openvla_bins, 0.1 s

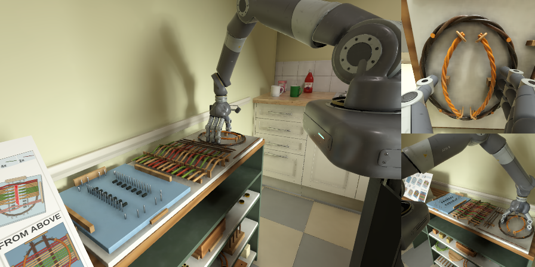R 107 6 1114, 3 95 31, -57 27 -77, 136, tips 0 -81 176, 30 79 178, 0 79 178, -30 79 178. Base. Camera 390, -4 -95 -31

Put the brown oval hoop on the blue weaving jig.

128 128 128 128 128 128 249 128 124 128 128 132 128 128 132 128 128 132 128 128 128 128
